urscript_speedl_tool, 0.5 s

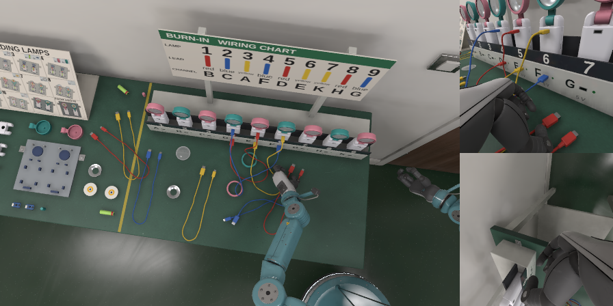R 603 1234 255, -71 -15 69, -12 99 9, 12, tips 17 28 106, 17 66 108, 6 44 74. L 228 1341 258, 39 80 46, 77 0 -64, 16, tips 17 -25 106, 17 -69 108, 7 -44 74. Base. Camera 1357, 1 97 24, 100 -1 0

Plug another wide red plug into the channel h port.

speedl(in_tool([0.000, 0.000, 0.000, 0.00, 0.00, 0.00]), a=5) # right
rq_move(223) # right
set_thumb([0.000, 0.000, 0.000]) # right
set_index([0.000, 0.000, 0.000]) # right
set_middle([0.000, 0.000, 0.000]) # right
speedl(in_tool([0.000, 0.000, 0.052, 0.01, 0.00, -0.02]), a=5) # left
rq_move(212) # left
set_thumb([0.000, 0.000, 0.000]) # left
set_index([0.000, 0.000, 0.000]) # left
set_middle([0.000, 0.000, 0.000]) # left
set_base([0.000, 0.000, 0.000])
